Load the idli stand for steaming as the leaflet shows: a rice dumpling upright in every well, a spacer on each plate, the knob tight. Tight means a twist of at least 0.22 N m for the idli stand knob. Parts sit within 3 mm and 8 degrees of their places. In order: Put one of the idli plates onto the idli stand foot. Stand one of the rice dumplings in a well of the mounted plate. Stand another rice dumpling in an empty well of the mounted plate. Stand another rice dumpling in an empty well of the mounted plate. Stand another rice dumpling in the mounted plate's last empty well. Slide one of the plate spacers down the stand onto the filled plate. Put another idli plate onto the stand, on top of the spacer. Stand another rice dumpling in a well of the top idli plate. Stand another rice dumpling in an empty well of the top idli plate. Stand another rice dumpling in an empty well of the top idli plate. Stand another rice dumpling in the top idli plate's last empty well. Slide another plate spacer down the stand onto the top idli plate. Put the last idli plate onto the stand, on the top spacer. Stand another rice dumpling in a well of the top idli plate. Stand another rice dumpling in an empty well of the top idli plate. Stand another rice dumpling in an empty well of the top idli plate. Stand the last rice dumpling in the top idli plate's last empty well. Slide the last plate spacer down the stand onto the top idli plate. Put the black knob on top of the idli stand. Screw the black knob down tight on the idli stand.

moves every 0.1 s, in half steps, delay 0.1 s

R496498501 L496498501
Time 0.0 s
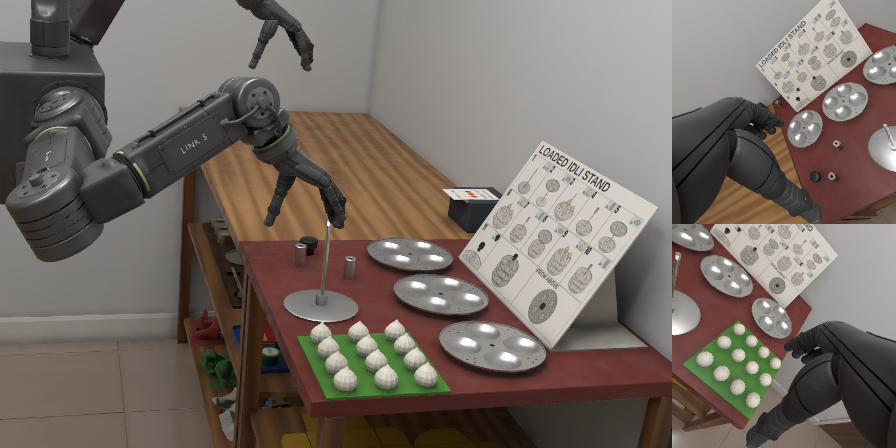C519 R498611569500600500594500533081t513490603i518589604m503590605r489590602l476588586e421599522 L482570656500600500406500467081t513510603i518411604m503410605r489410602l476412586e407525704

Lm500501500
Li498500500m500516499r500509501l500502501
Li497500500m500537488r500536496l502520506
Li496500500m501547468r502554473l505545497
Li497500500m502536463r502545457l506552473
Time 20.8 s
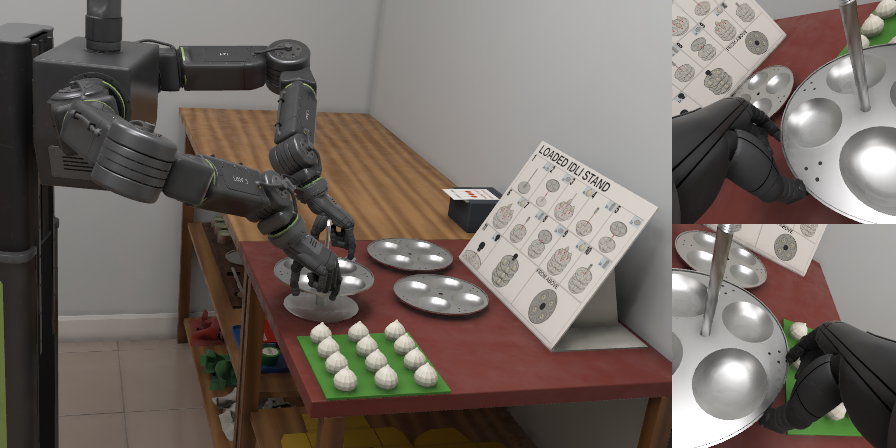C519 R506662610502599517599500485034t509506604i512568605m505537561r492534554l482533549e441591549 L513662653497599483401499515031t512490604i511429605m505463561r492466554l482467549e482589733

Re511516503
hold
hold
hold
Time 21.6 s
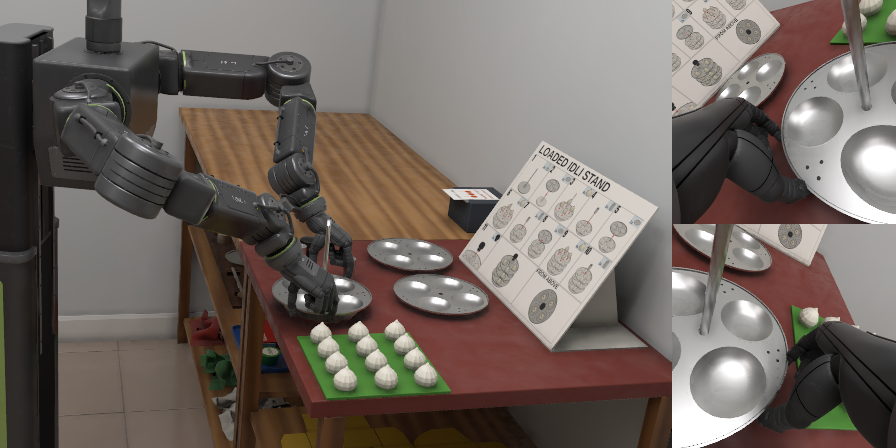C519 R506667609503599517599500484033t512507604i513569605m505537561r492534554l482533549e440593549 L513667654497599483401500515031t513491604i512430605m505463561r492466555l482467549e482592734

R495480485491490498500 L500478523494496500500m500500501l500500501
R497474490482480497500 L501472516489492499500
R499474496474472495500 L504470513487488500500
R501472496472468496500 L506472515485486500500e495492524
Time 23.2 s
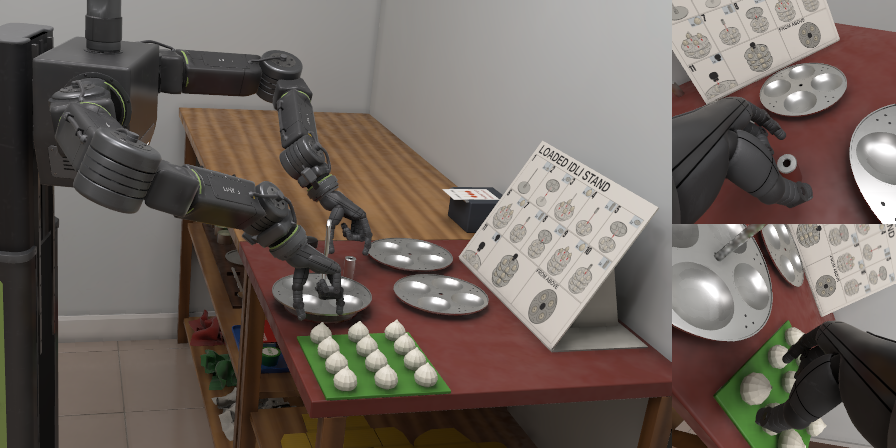C519 R509659595519592466589499546037t512506604i513573605m505537562r492534555l482533550e434591546 L522659669505589455401500489036t512494604i513428605m505463562r492466555l482467550e476595755

L501498504498498499500
R498498501
hold
hold
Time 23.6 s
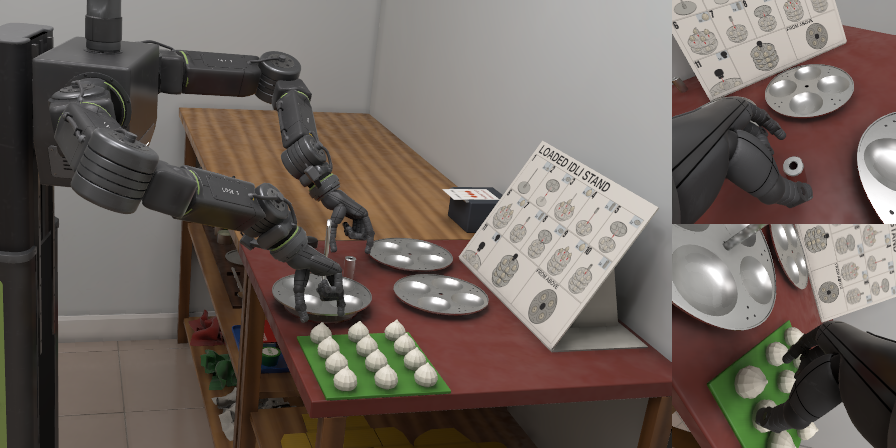C519 R509659595520591465587500549037t512506604i513573605m505537562r492534555l482533550e434591546 L522658669506588453401500487036t512494604i513428605m505463562r492466555l482467550e476596756

R497516503500498500500t500506500i500496500 Lt500494500i500506500
R497534503
R497548503500496500500t500506500i500496500 Lt500499500i500502500
R497548503t501505500i500495500 Lt500495500i500505500m500500499r500500499l500500499
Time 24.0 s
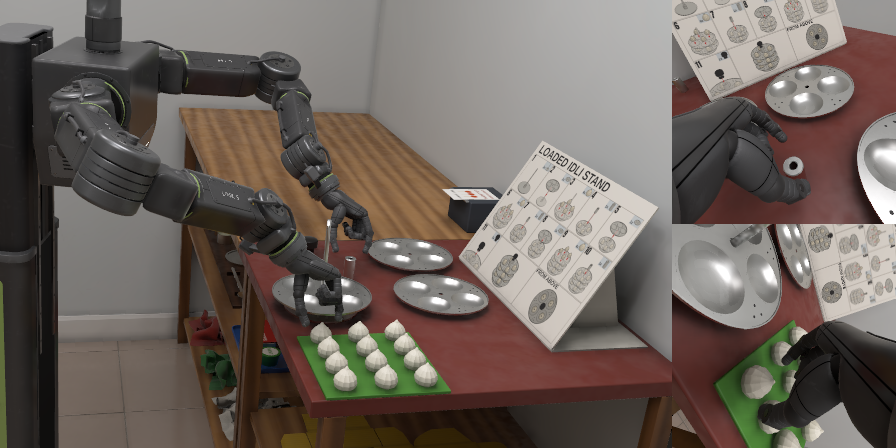C519 R509663595520591465587500550031t512510604i513570605m505537562r492534555l482533550e434592546 L522658669506588453401500487029t512489604i513433605m505463562r492466555l482467550e476596756

R497534503i500495500 Lt500499500i500501500m501500500r500500501l501500500
Rt500503500i500495500 Lt500497500i500504500m500500499r500499500l500500499
Rt500503500i500495500 Lt500501500i500499500m500500501r500500501l500500501
Rt500504500i500495500 Lt500501500
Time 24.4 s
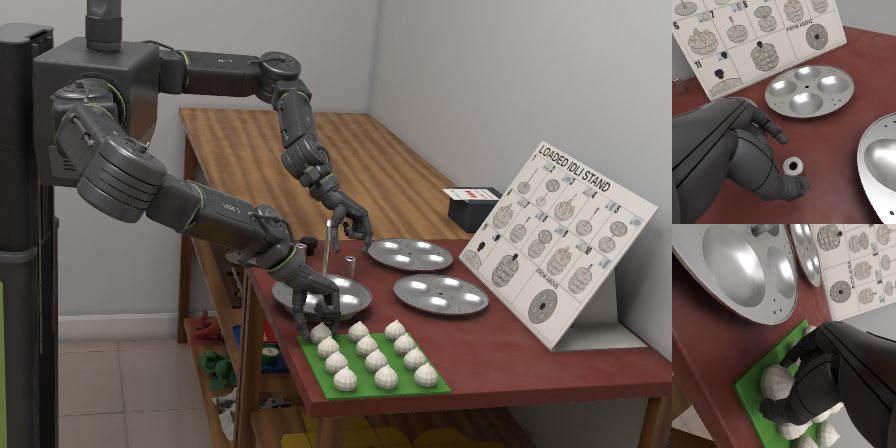C519 R509668595521591465586500551023t513515604i513564605m505537562r492534555l482533550e436594547 L522658669506588453401500487026t513488604i513435605m505463562r492466555l482467550e476596756

R498498501i500494500
Rt500504500i500494500
Rt500502500i500496499
R498496501t501506499i501494498m500500498r500501498l501500498 Ll500500499
R498486501m500500497r500500497 Lt500499500
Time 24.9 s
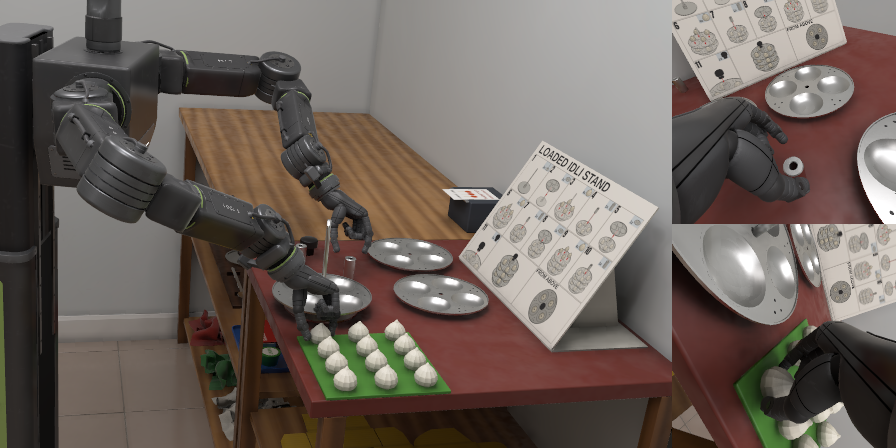C519 R509668595521591465586500551020t513516604i513561605m505537562r492534555l482533550e436594547 L522658669506588453401500487027t512489604i513434605m505463563r492466556l482467551e476596756

R499470504t500507499i500494499
R507446517m500500497r500500498l500500498
R520426532500502500500r500500498l500500498
R537414556498504501500i501494499m500500497e554462528
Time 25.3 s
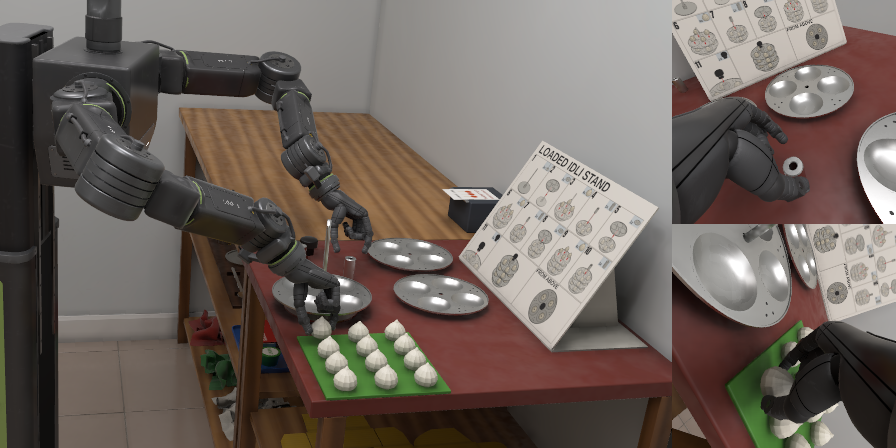C519 R510663596521591465586500551018t513518604i512560605m505537558r492534552l482533547e436592547 L522658669506588453401500487027t513488604i513434605m505463563r492466556l482467550e476596756

R550414577498506501500e580454545 Le501494496
R561422593498506501500e597452561
R565430600500508500500r500501499l500501499e601454574
R565438606500508500500
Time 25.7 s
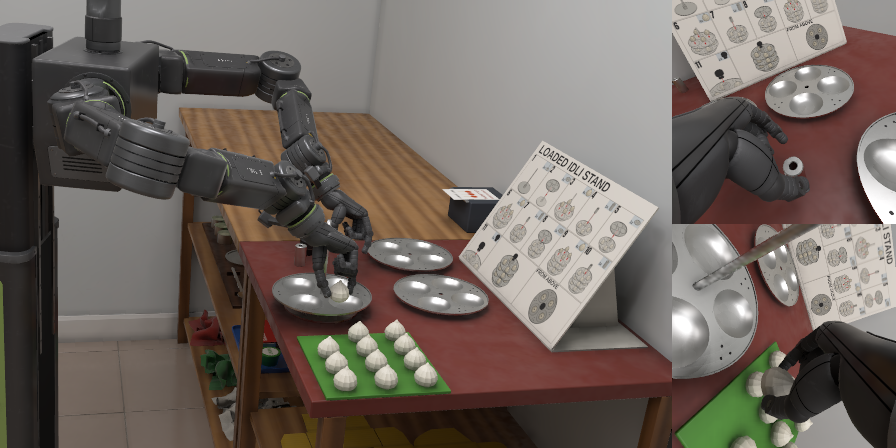C519 R517651606519591464588500548018t513518604i513559605m505537556r492534551l482533546e446586552 L522658669506588453401500487027t513488604i513434605m505463563r492466556l482467550e476595755

R563442609499508498500
R554450613499508498500
R542458613
R515472602501506498500e560484583
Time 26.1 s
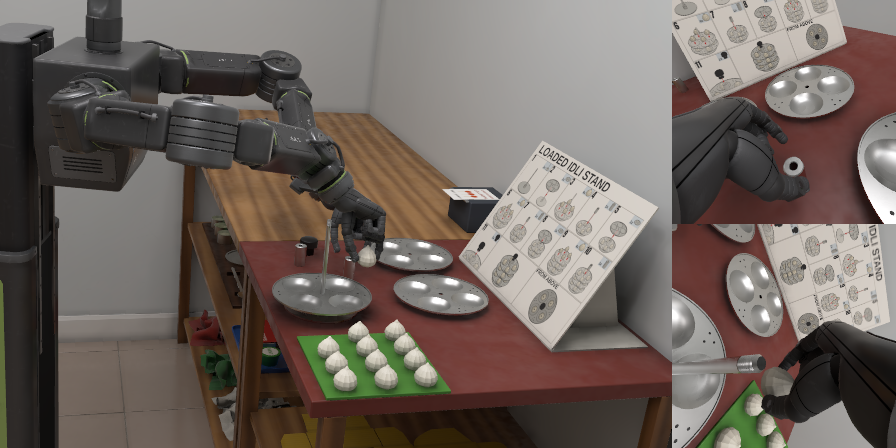C519 R528642623517591463590501544017t513518604i513559605m505537556r492534550l482534545e462580567 L522658669506588453401500487027t513488604i513434605m505463563r492466556l482467550e476595755

R487490585e541488563
R454518564502506499500
R432546545502506499500e520504532
R427578530e519514530
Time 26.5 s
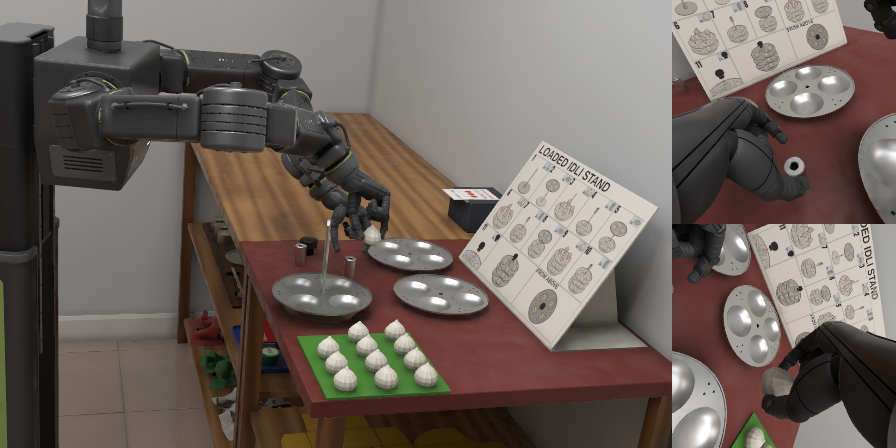C519 R528639639517591463591500541017t513518604i513559605m505537556r492534550l482534545e470578578 L522658669506588453401500487027t513488604i513434605m505463563r492466556l482467550e476595755

R439602520500504500500e521530529
R458612512
R475606507
R486574502
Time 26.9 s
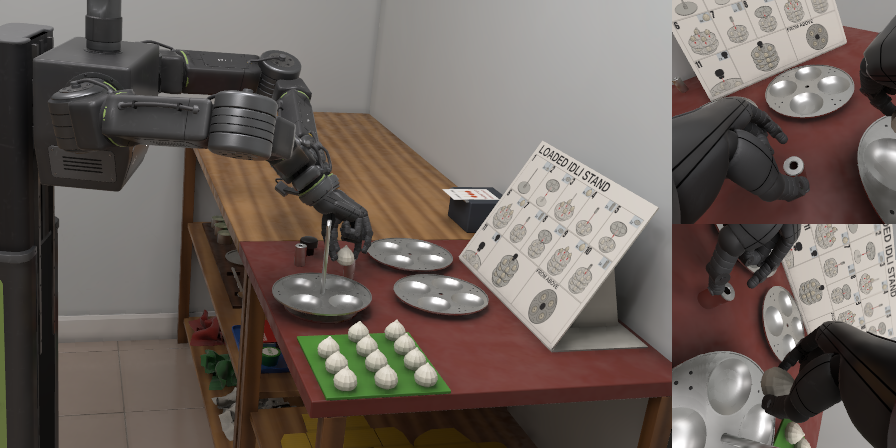C519 R517656643516591462592500538017t513518604i513559605m505537556r492534550l482534545e474585583 L522658669506588453401500487027t513488604i513434605m505463563r492466556l482467550e476595755

hold
hold
hold
hold
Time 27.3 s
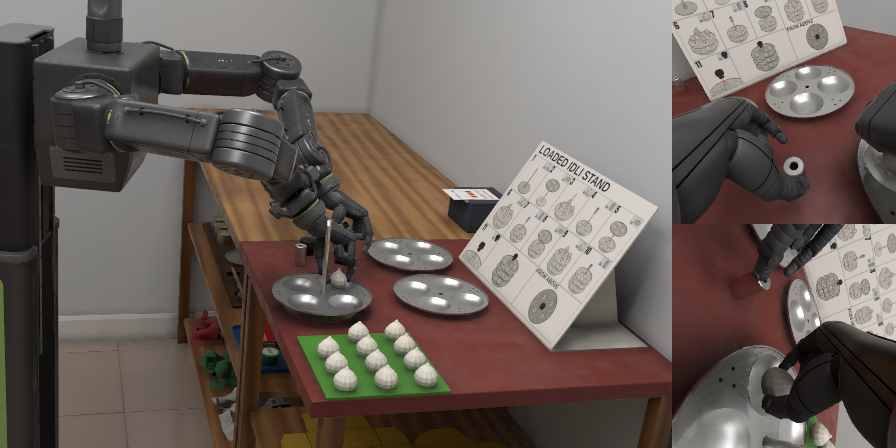C519 R516664643516591462592500538017t513518604i513559605m505537556r492534550l482534545e474588584 L522658669506588453401500487027t513488604i513434605m505463563r492466556l482467550e476595756

hold
hold
hold
R499498498 L497500497
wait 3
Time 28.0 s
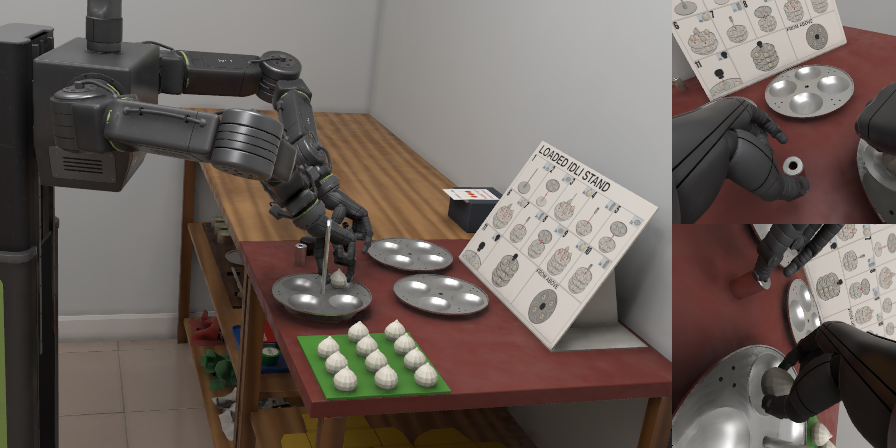C519 R516664643515591463592500538017t513518604i513559605m505537556r492534550l482534545e474588584 L522659669506588453401500487027t513488604i513434605m505463563r492466556l482467550e476595755

hold
R498506501i500496499
R499510502t500502500i500499500
Rt500499500i500501500
R498498501t500498500i500501500
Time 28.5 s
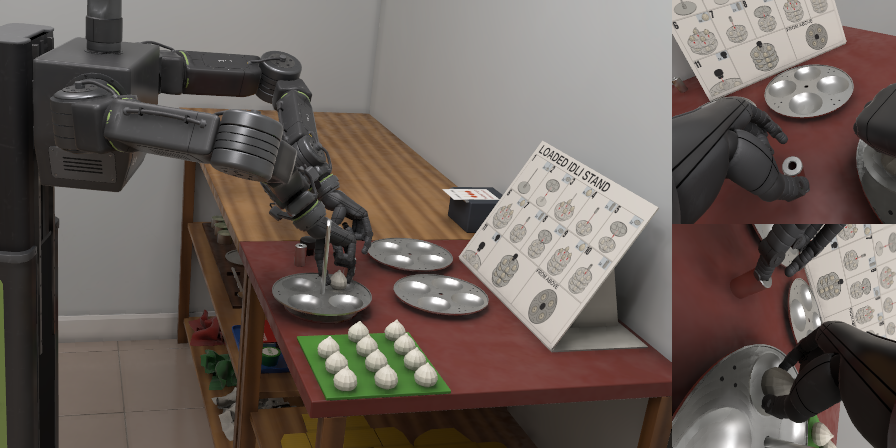C519 R517665643515591463592500538017t513518604i513559605m505537556r492534550l482534545e474589584 L522659669506588453401500487027t513488604i513434605m505463563r492466556l482467550e476595755

R498486501t500498500i500502500
R498474501t500497500i500503500
R498462501t500493500i500507500m500500502r500500502l500500501
R500450500t500489500i500511500m500500504r500499502l500500502e495464497
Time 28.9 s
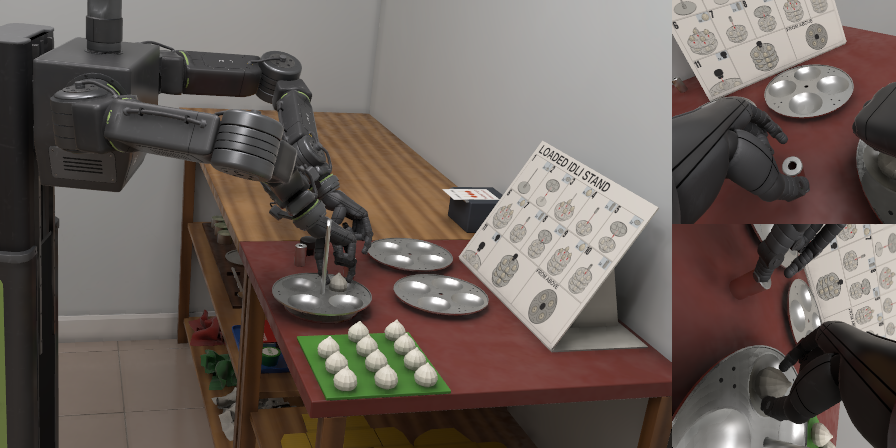C519 R517663643516591463592500538021t512515604i513562605m505537556r492534550l482534545e474588583 L522659669506588453401500487027t513488604i513434605m505463563r492466556l482467550e476595755

R510434497502498501500i500510500m500500505r500499503
R527418492507498504500m500500504
R554416484514496506500r500500502l500500501
R574424474519494509500m500500502r500500502l500500501
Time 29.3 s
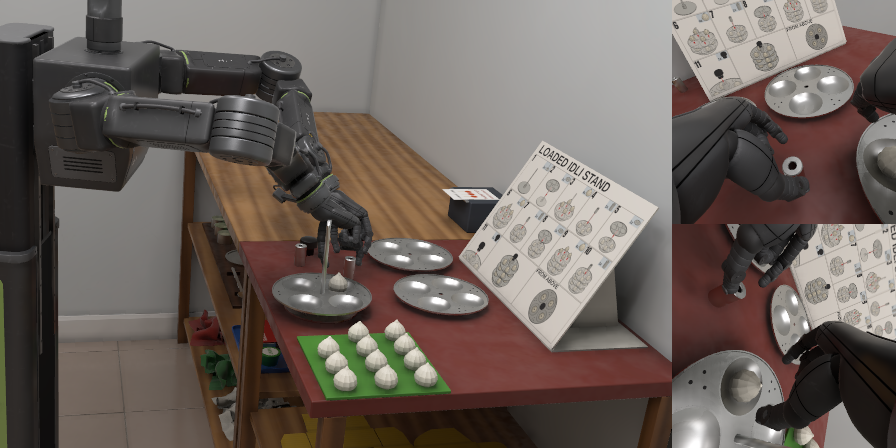C519 R518654643515592464592500539036t512506604i513572605m505537561r492533553l482534547e472582582 L522659669506588453401500487027t513488604i513434605m505463563r492466556l482467550e476595755

R575444457522492510500l500500501
R563464438522492510500l501499502
R536486410524492510500r500500501e450506429
R512504386524492510500e436516417
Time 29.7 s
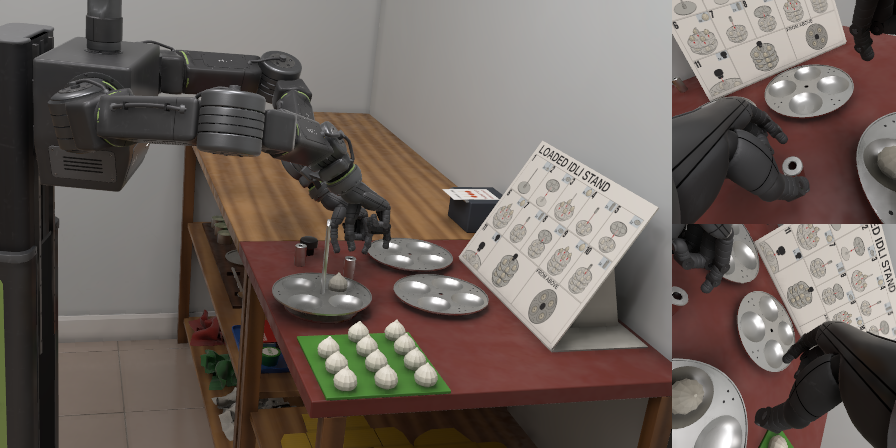C519 R530644637510596475591501543037t512505604i513573605m505537562r492533555l482534548e468579575 L522659669506588453401500487027t513488604i513434605m505463563r492466556l482467550e476595755

R489520372526492511500e421524409
R476530367527492513500e413532411
R470542371526494511500e420538426
R469550380522494510500
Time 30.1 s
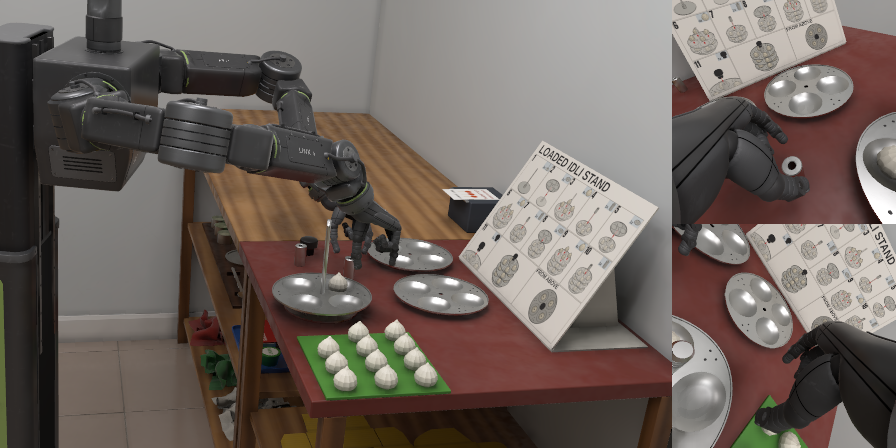C519 R530647615504600491588501548037t513505604i513573605m505537563r492533556l483533550e452584557 L522659669506588453401500487027t513488604i513434605m505463563r492466556l482467550e476595755

R474562404514496506500
R479566429
R486550460
R492528481
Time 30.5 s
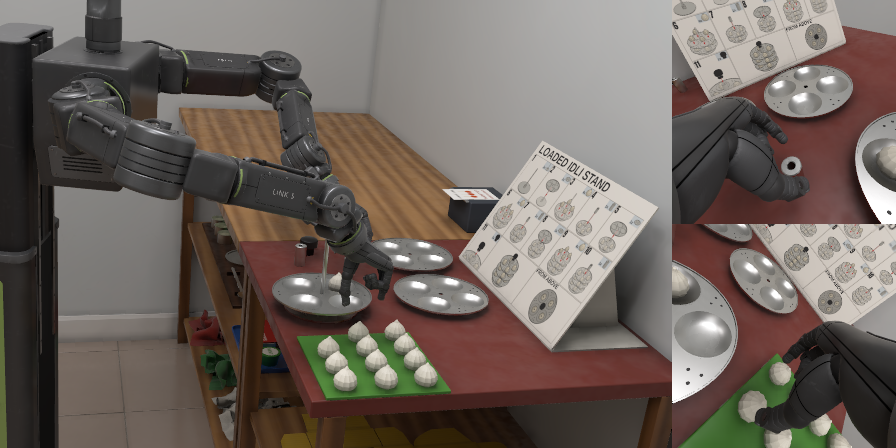C519 R526657600500600500587500550037t513505604i513573605m505537563r492533556l483533550e445590551 L522659669506588453401500487027t513488604i513434605m505463563r492466556l482467550e476595755

hold
hold
R497498503500500500500
hold
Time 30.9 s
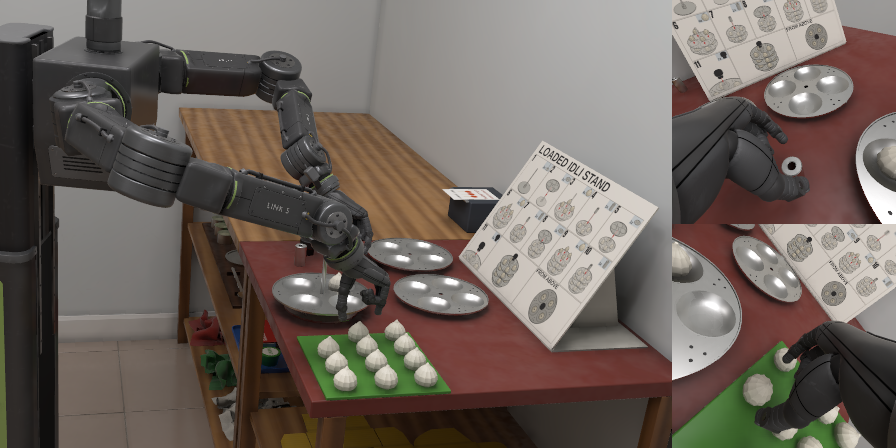C519 R525659598500600500587500550037t513505604i513573605m505537563r492533556l483533550e444590551 L522659669506588453401500487027t513488604i513434605m505463563r492466556l482467550e476595755

R497508503t500505500i500494500
R497526503
R497542503t500505500
R499548502500498500500t500504500i500495500
R499542502t500504500i500495500
